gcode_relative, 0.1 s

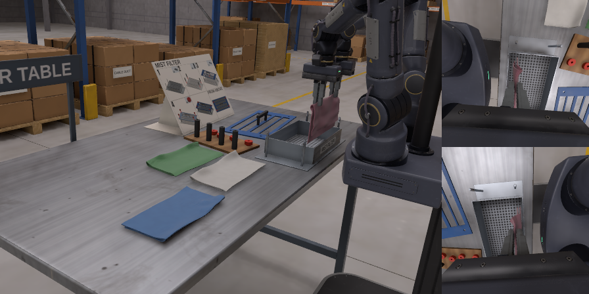R 287 -66 201, 0 0 -100, -100 -1 0, 5. L 284 103 200, 0 0 -100, 100 1 0, 5. Base. Camera -160 1396 491, 50 -80 -33, -84 -54 5

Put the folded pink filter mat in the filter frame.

T1 G91 G1 X-1.7 Y-0.2 Z-4.1 A0.0 B0.0 C-0.3 S3.7
T2 G91 G1 X-1.3 Y0.1 Z-4.5 A0.0 B0.0 C-0.2 S3.8
